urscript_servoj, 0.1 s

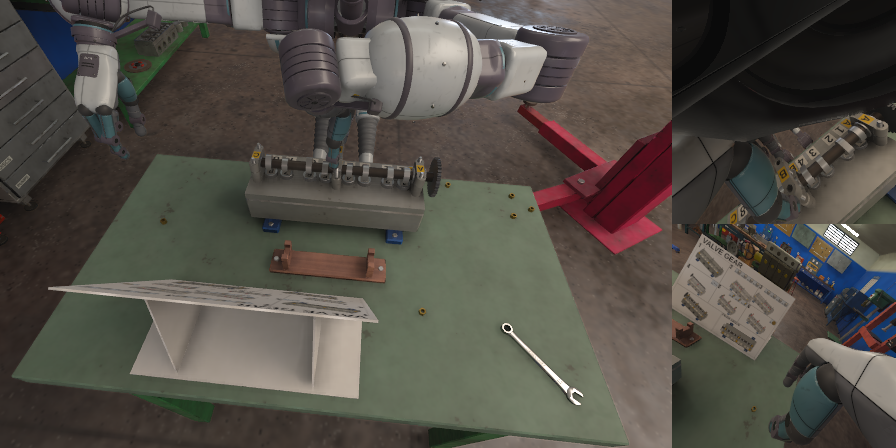R joints 144 81 -88 118 80 -77 39, 667 -415 220, -1 0 -100, 100 0 -1, 33, tips 21 21 153, 22 95 154, 9 54 92. L joints 138 23 -89 92 136 -112 -111, 615 8 198, 0 0 -100, 99 -15 0, 41, tips 22 -17 153, 22 -100 155, 9 -55 79. Torso joints 288. Base. Camera 1171 38 651, -61 -3 -79, -9 100 3
servoj([2.5123, 1.4080, -1.5302, 2.0653, 1.3892, -1.3514, 0.6799]) # right
rq_move(185) # right
set_thumb([0.021, 0.021, 0.153]) # right
set_index([0.022, 0.095, 0.154]) # right
set_middle([0.009, 0.054, 0.092]) # right
servoj([2.4092, 0.4072, -1.5532, 1.6118, 2.3721, -1.9469, -1.9337]) # left
rq_move(167) # left
set_thumb([0.022, -0.017, 0.153]) # left
set_index([0.022, -0.100, 0.155]) # left
set_middle([0.009, -0.055, 0.079]) # left
set_torso([0.288])
set_base([0.000, 0.000, 0.0000])

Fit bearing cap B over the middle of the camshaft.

rq_move(186) # right
set_middle([0.009, 0.054, 0.091]) # right
servoj([2.3990, 0.4078, -1.5539, 1.6171, 2.3618, -1.9401, -1.9341]) # left
rq_move(200) # left
set_thumb([0.022, -0.026, 0.152]) # left
set_index([0.023, -0.090, 0.154]) # left
set_middle([0.009, -0.055, 0.080]) # left
